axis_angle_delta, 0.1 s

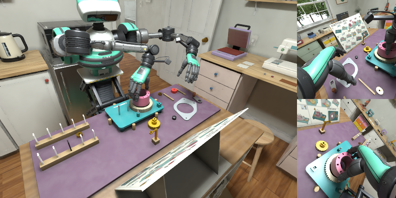R 470 11 126, -1 1 -100, 35 -94 -1, 87, tips 15 -4 125, 21 97 126, 4 98 126, -13 94 122, -28 95 107. L 521 252 178, 0 -47 -88, -88 41 -22, 96, tips 15 12 123, 21 -106 124, 4 -106 125, -13 -107 122, -28 -104 102. Base. Camera 1005 -380 558, -64 52 -57, 61 79 4

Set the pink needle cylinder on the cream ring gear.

right position: 0.0 0.0 -0.1; rotation: 0.86 0.09 0.50 0.3; gripper: 7.3; thumb: -0.1 1.8 0.3; index: 0.0 -1.1 0.1; middle: 0.1 -0.6 0.0; ring: 0.1 -0.2 -0.1; little: 0.0 0.0 0.0
left position: 0.0 0.0 0.0
base: 0.0 0.0 0.0
